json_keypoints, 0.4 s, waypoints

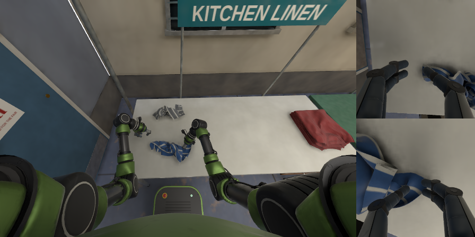R 459 -76 816, 3 2 -100, 67 -74 0, 24, tips 0 -21 146, 12 20 146, -12 20 147. L 513 254 887, 10 0 -99, 4 -100 0, 30, tips 0 24 146, 12 -23 146, -12 -23 146. Base. Head 0 55. Camera 106 1 1678, 57 0 -82, 0 -100 0
{"right": {"points": [455.4, -78.8, 935.4, 444.3, -59.8, 815.5, 473.7, -91.9, 815.6], "thumb": [0.0, -20.8, 145.6], "index": [11.5, 19.9, 146.4], "middle": [-11.5, 19.8, 146.6]}, "left": {"points": [500.2, 253.6, 1006.0, 513.5, 228.8, 886.8, 511.6, 278.5, 886.6], "thumb": [0.0, 24.0, 145.8], "index": [11.5, -22.9, 146.5], "middle": [-11.5, -22.8, 146.5]}, "base": [0.0, 0.0, 0.000], "head": [0.000, 0.960]}

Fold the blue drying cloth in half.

{"right": {"points": [454.2, -78.5, 916.5, 442.1, -59.8, 796.6, 472.9, -91.2, 796.7], "thumb": [0.0, -21.0, 145.7], "index": [11.5, 20.3, 146.5], "middle": [-11.5, 19.6, 146.4]}, "left": {"points": [500.3, 253.6, 1006.0, 513.5, 228.8, 886.7, 511.6, 278.6, 886.6], "thumb": [0.0, 23.9, 145.8], "index": [11.5, -22.6, 147.1], "middle": [-11.5, -23.6, 146.3]}, "head": [-0.001, 0.957]}
